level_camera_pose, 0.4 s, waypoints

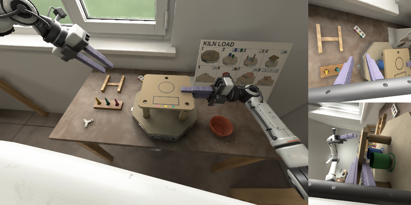R 122 355 326, -100 2 8, 2 100 -1, 11. L -208 307 422, 50 83 25, 86 -51 -1, 38. Base. Camera 523, 0 80 60, 100 0 0
R531589331400502508502600499011 L448577356550583525586449499038 B500500500

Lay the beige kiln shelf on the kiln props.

R531588331400500508500600500000 L438573346504595530600494503038
